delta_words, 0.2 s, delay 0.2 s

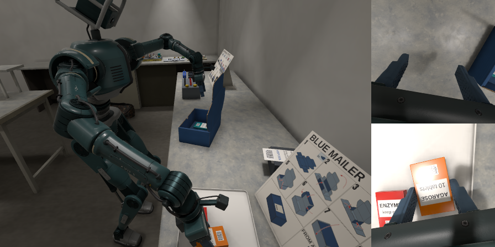R 42 527 328, 37 93 5, 13 0 -99, 55. L 94 415 1170, 21 98 -3, -17 0 -99, 80. Base. Camera 551, -2 47 88, 100 4 0

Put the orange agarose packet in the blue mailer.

R left 11 up 75 away 17 cw 1 close 2 L right 0 B500500500
